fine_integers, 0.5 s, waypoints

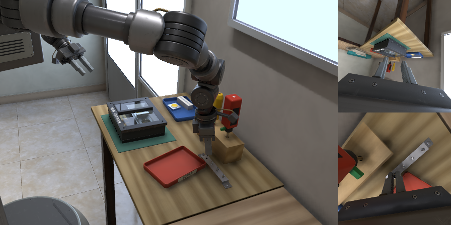R 474 -560 44, 11 -13 -98, -77 -63 0, 8. L 381 27 149, 21 -79 -57, 97 26 0, 36. Base. Camera -219 -1026 658, 63 59 -50, 71 -70 6
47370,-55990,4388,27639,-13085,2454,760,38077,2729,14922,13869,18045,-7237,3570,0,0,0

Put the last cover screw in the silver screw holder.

47347,-56020,3307,27576,-13203,2439,488,38061,2733,14932,13869,18042,-7235,3570,19,0,-2
